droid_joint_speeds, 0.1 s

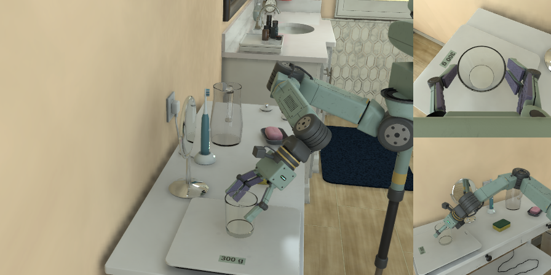R joints 33 108 -85 122 -118 79 87, 742 232 96, 70 11 -71, 16 -99 0, 97. Torso joints 563. Camera 966 1207 705, -13 -91 -40, -99 13 1

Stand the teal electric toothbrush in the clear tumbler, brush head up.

[0.13, -0.18, 0.64, 0.12, 0.23, 0.58, -0.19, 0.53, 0.000]
